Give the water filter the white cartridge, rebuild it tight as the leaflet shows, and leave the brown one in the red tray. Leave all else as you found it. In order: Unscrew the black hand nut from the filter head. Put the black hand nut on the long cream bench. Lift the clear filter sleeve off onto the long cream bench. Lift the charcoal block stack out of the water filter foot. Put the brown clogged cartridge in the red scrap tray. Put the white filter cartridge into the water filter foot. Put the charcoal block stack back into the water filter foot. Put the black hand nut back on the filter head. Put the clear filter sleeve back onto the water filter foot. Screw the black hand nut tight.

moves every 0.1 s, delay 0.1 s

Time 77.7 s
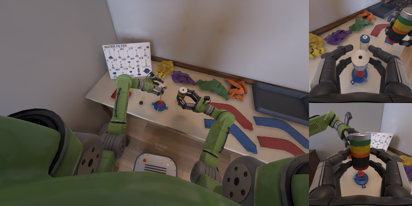C558 R543632342418500557557500582039t518472646i518528646m482528646r482472646e555637241 L514634364581550530535500406035t518526647i518475646m482472647r482528647e456620270

L499509499t500503500i500497500m500525490r500476491
L500520499
L500531498
L499538498
L499540499m500524491r500477491
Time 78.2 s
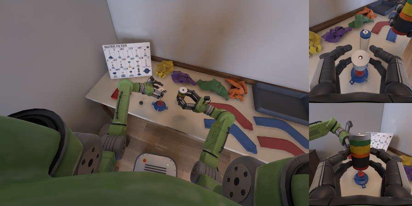C558 R543632343418500557557500582039t518472646i518528646m482528646r482472646e555637241 L514647364581550530534500406041t518529647i518472646m482472646r482528646e456623268

L499541499
L500542499r500477492
L499538499
L499534498
L499525499m500523491r500478493
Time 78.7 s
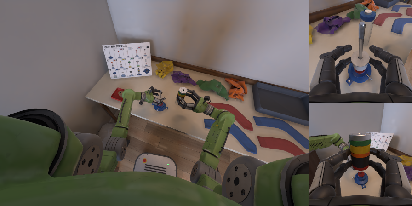C558 R543632342418500557557500582039t518472646i518528646m482528646r482472646e555637241 L514667364581550530534500406041t518529647i518472646m482472646r482528646e456629268

L500516499m500523492
L499509499
L499507498r500478494
hold
L500501499r500479494
